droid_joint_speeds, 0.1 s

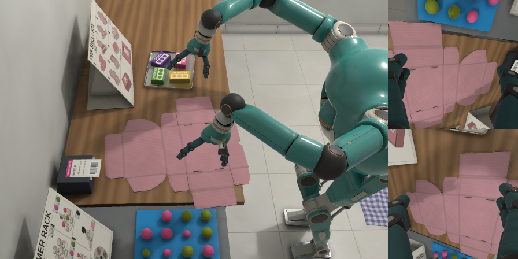R joints 126 59 -86 79 -85 78 40, 657 -172 1005, 32 3 -95, -94 -11 -32, 126, tips 0 -75 146, 12 74 147, -12 74 147. L joints 123 73 -83 88 -87 82 50, 625 266 1012, 32 4 -95, 94 11 32, 126, tips 0 75 145, 12 -74 147, -12 -74 147. Torso joints 398. Base. Camera 720 1124 2094, -5 -67 -74, -100 4 3

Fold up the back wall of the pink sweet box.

[0.11, 0.08, 0.20, 0.09, -0.09, 0.17, 0.05, 0.00, 0.000, 0.000, 0.000, 0.000, 0.000, 0.000, 0.000, 0.000, 0.000, 0.09, 0.08, 0.21, 0.09, -0.06, 0.17, 0.04, 0.00, 0.000, 0.000, 0.000, 0.000, 0.000, 0.000, 0.000, 0.000, 0.000, -0.093, 0.000, 0.000, 0.00]
